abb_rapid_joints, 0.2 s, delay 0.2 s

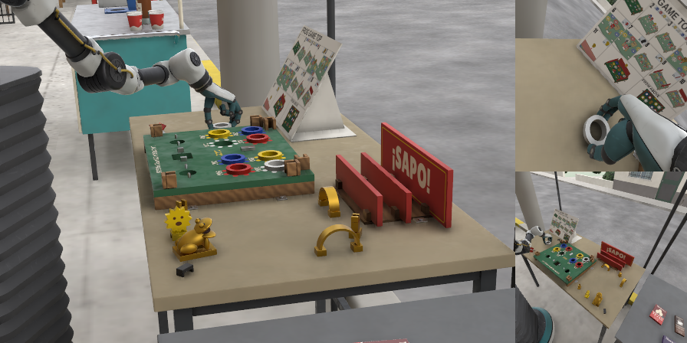R joints 35 12 49 -17 -57 47, 598 -413 22, 0 0 -100, 70 -71 0, 51, tips 15 13 124, 24 79 125, 6 79 125, -10 40 61, -21 40 55. Torso joints 424. Base. Camera -1458 -1247 600, 90 32 -31, 32 -95 -4
MoveAbsJ [35.2,11.5,49.3,-16.9,-57.0,47.1], vmax, fine, tool0;
g_MoveTo 51.1;
Set_thumb [15.3,13.1,124.3];
Set_index [23.7,79.4,125.2];
Set_middle [6.1,78.9,124.8];
Set_ring [-9.9,40.1,60.8];
Set_little [-20.7,39.7,54.8];
Set_torso [424.2];
Set_base [0.0,0.0,0.0];

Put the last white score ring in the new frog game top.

MoveAbsJ [34.8,11.6,51.1,-16.5,-58.4,46.6], vmax, fine, tool0;
g_MoveTo 36.6;
Set_thumb [16.2,28.1,122.5];
Set_index [22.8,70.9,124.2];
Set_middle [6.1,71.5,123.1];
Set_ring [-9.9,41.1,57.8];
Set_little [-20.7,39.7,52.8];
Set_base [-0.1,-0.1,0.0];
